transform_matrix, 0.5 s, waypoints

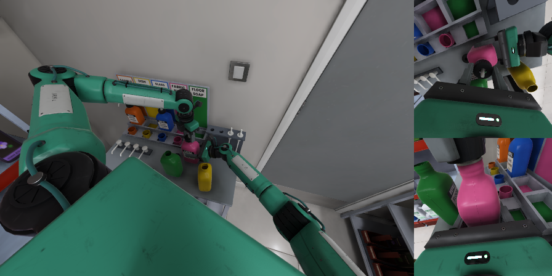R 455 374 88, -27 91 -30, 96 28 -1, 62. L 456 369 203, 0 0 -100, -22 -97 0, 43. Base. Camera 120 46 738, 54 35 -76, 55 -84 0
right matrix: -0.079 0.959 -0.271 0.455 0.293 0.282 0.914 0.374 0.953 -0.007 -0.303 0.088; gripper: 0.062
left matrix: 0.975 -0.223 0.004 0.456 -0.223 -0.975 -0.002 0.369 0.005 0.001 -1.000 0.203; gripper: 0.043
base: 0.000 0.000 0.000

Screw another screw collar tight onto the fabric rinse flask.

right matrix: -0.079 0.959 -0.271 0.455 0.292 0.282 0.914 0.374 0.953 -0.007 -0.302 0.088; gripper: 0.057
left matrix: 0.548 -0.836 0.000 0.456 -0.836 -0.548 -0.005 0.369 0.004 0.003 -1.000 0.197; gripper: 0.040
